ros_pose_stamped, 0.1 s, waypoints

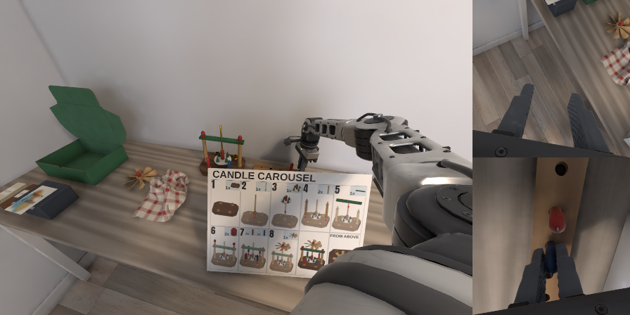R 410 -628 59, 0 0 -100, 87 -50 0, 13. L 380 279 432, 56 0 -83, 0 -100 0, 40. Base. Head -36 37. Camera 110 -51 560, 64 -47 -61, -59 -81 0
right_pose: {position: {x: 0.4104, y: -0.6284, z: 0.0586}, orientation: {x: -0.866, y: -0.500, z: 0.001, w: 0.000}}
right_gripper: {position: 0.0128}
left_pose: {position: {x: 0.3796, y: 0.2789, z: 0.4321}, orientation: {x: -0.956, y: 0.000, z: -0.294, w: 0.001}}
left_gripper: {position: 0.0397}
base: {forward: 0.0000, left: 0.0000, turn_left: 0.000}
head: {pan: -0.626, tilt: 0.650}

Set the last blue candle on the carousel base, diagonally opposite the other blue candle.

right_pose: {position: {x: 0.4104, y: -0.6284, z: 0.0686}, orientation: {x: -0.867, y: -0.499, z: 0.001, w: 0.000}}
right_gripper: {position: 0.0000}
left_pose: {position: {x: 0.3799, y: 0.2788, z: 0.4324}, orientation: {x: -0.956, y: 0.000, z: -0.294, w: 0.001}}
base: {forward: -0.0002, left: -0.0001, turn_left: 0.000}
head: {pan: -0.609, tilt: 0.650}
